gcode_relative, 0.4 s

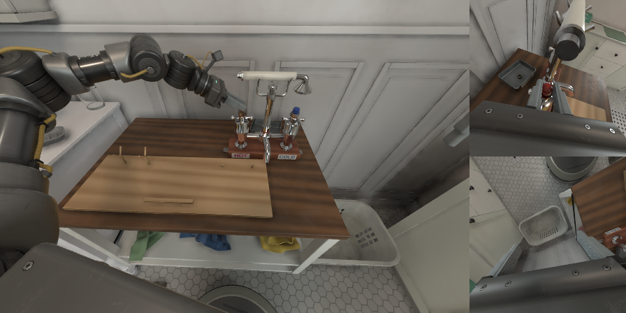R 472 -360 271, 0 0 -100, 0 100 0, 110. L 623 141 203, 33 -78 -53, -92 -39 0, 21. Base. Head 16 44. Camera 129 23 459, 69 20 -70, 27 -96 0

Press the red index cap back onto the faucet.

T2 G91 G1 X-0.9 Y0.2 Z-5.1 A0.0 B0.0 C0.0 S8.9
